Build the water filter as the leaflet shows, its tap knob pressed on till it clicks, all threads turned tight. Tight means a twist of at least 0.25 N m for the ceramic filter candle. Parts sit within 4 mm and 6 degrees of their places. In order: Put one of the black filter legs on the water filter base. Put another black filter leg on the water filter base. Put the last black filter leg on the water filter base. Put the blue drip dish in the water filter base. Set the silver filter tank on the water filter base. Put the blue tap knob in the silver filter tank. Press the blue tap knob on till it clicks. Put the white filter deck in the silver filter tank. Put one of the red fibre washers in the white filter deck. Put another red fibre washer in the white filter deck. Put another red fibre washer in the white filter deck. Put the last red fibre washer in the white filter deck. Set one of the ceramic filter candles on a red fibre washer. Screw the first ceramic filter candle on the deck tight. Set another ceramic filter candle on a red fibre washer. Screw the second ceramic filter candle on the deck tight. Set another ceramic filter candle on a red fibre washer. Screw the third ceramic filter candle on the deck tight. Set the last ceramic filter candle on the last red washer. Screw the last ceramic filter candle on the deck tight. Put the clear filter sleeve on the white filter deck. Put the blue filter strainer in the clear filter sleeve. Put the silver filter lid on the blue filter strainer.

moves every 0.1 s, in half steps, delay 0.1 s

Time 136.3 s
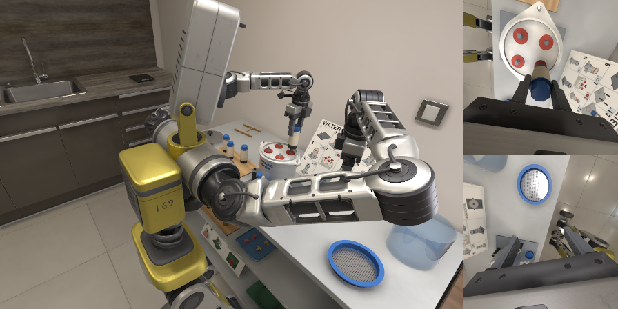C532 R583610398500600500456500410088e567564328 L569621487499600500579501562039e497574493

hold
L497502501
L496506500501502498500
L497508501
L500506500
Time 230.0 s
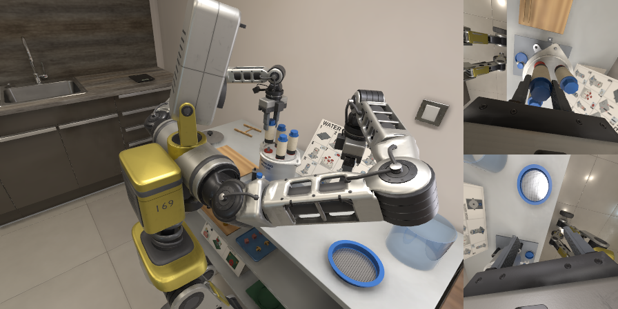C532 R583610397500600500456500410088e567564328 L544618490500600500580500560039e475573510

L500510500
hold
hold
L500502500
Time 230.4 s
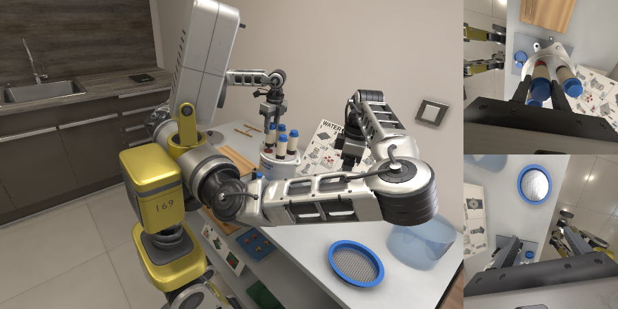C532 R583610397500600500456500410088e567564328 L545621490500600500579500561039e476574510

L498506499497500501500
L498508499
L500508500
L500512500
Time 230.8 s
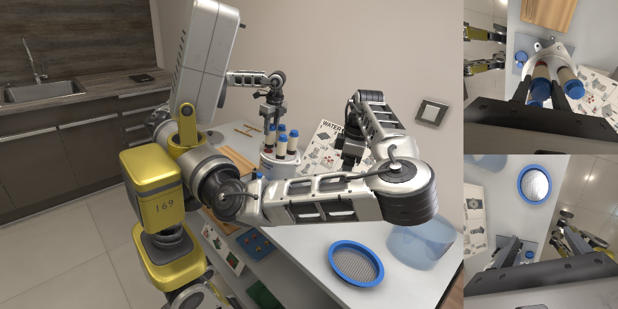C532 R583610397500600500456500410088e567564328 L544623489500600499579501561039e476575510

L500514500
L499514502
L499514502
L500510500
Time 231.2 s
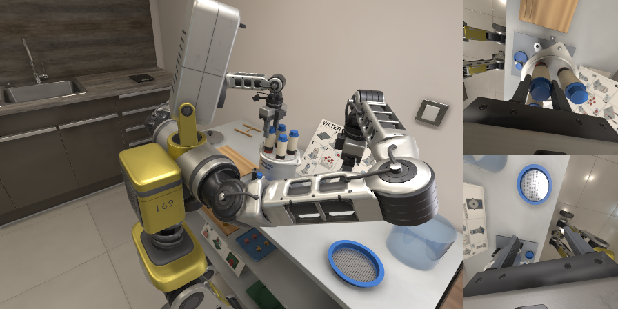C532 R583610397500600500456500410088e567564328 L544625489500600499579501561039e476576511

hold
hold
L500502500500550500500e500500500
L502502501500600500500
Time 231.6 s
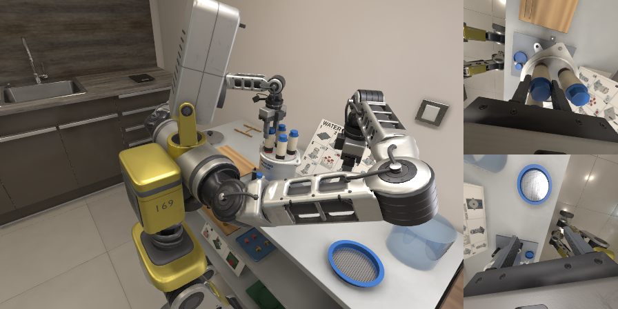C532 R583610397500600500456500410088e567564328 L544626489500600499582501557039e476577511

L502502501500616500500
L502502501500616500500
L502502501500616500500
L502502501500618500500
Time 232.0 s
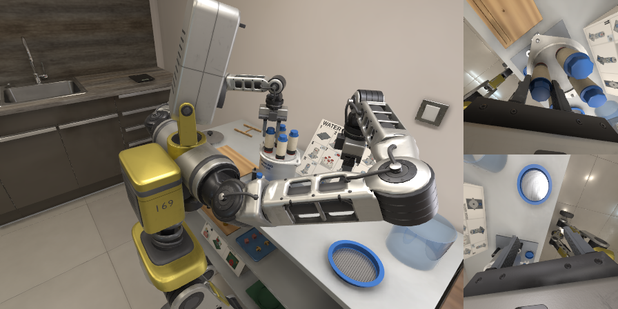C532 R583610397500600500456500410088e567564328 L544627490499600500596501473039e476579511

L502502501501618498500
L500502500499618497500e499504502
L503502499498618499500
L503502499498618499500
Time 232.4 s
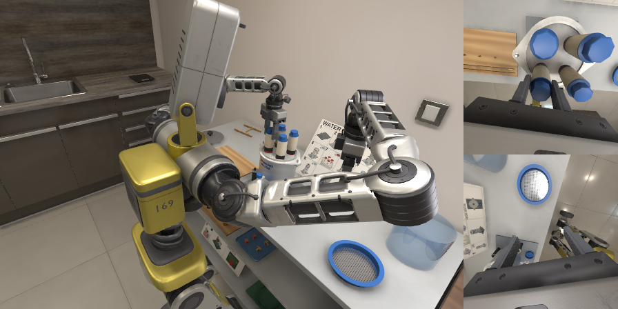C532 R583610397500600500456500410088e567564328 L544627490499600500539501408039e477581512

L501502498498616499500
L500502500498616499500
L500502500498618499500
L501502498498618499500
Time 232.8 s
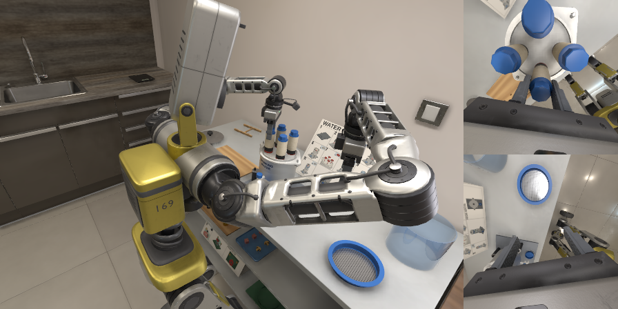C532 R583610397500600500456500410088e567564328 L545627490500600501452501412039e477583512

L501502498498618499500
L501502498498618499500e496504503
L500502500498618499500
L500502500498618499500
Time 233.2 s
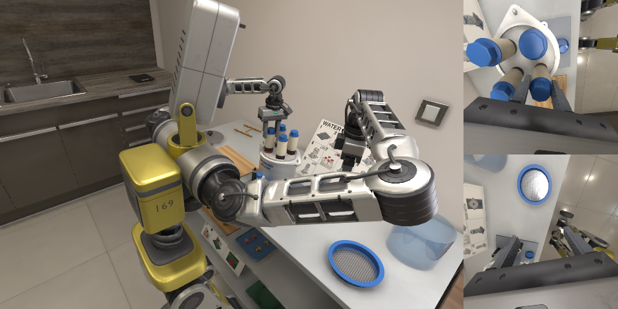C532 R583610397500600500456500410088e567564328 L545627489501600501404501472039e477585512

L500502500498618499500
L500502500498616499500
L500502500498616499500
L498502499498610499500
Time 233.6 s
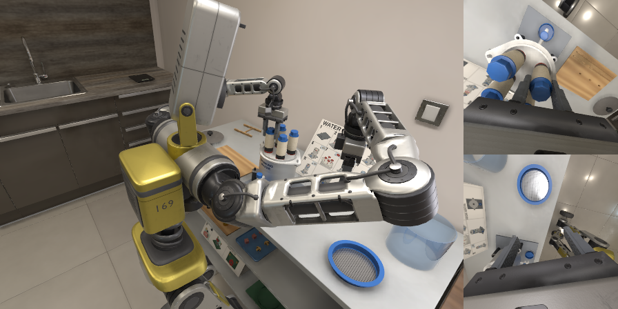C532 R583610397500600500456500410088e567564328 L544627489501600500425501566039e477586513

L500502500500568500500
L500502500500524500500
hold
hold
